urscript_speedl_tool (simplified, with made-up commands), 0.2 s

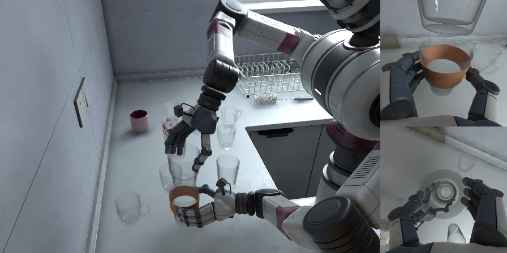R -26 520 674, -42 85 -33, -62 0 78, 80, tips 0 -49 145, 23 45 147, 0 48 147, -23 44 147. L -24 691 670, -96 17 20, 20 0 98, 80, tips 0 50 145, 23 -48 147, 0 -47 147, -23 -42 147. Camera 764, -1 53 85, 100 2 0

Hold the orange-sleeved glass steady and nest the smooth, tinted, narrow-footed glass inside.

right: speedl(in_tool([-0.006, 0.001, 0.007, 0.00, 0.00, 0.00]), a=5)
right: rq_move(124)
right: set_thumb([0.000, 0.000, 0.000])
right: set_index([0.000, 0.000, 0.000])
right: set_middle([0.000, 0.000, 0.000])
right: set_ring([0.000, 0.000, 0.000])
left: speedl(in_tool([0.000, 0.000, 0.000, 0.00, 0.00, 0.00]), a=5)
left: rq_move(123)
left: set_thumb([0.000, 0.000, 0.000])
left: set_index([0.000, 0.000, 0.000])
left: set_middle([0.000, 0.000, 0.000])
left: set_ring([0.000, 0.000, 0.000])
